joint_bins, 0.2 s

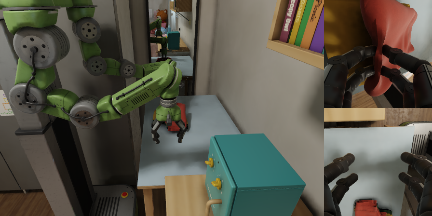R joints -4 -27 78 67 106 163 -70, 443 -174 976, -1 0 -100, -100 0 1, 70, tips 18 -43 147, 18 43 147, -18 43 147, -18 -43 147. L joints 30 2 58 29 159 131 -164, 494 309 869, 0 -50 -87, 0 -87 50, 2, tips 19 11 145, 18 -7 143, -18 -9 145, -18 8 144. Torso joints 760. Base. Camera 407 -785 1444, 2 88 -48, 100 -4 -2

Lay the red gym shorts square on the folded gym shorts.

128 128 128 128 128 128 128 142 128 128 128 128 128 128 128 128 128 128 128 128 131 133 122 125 130 124 126 0 128 128 128 128 128 128 128 128 128 128 128 128 128 128 128 128
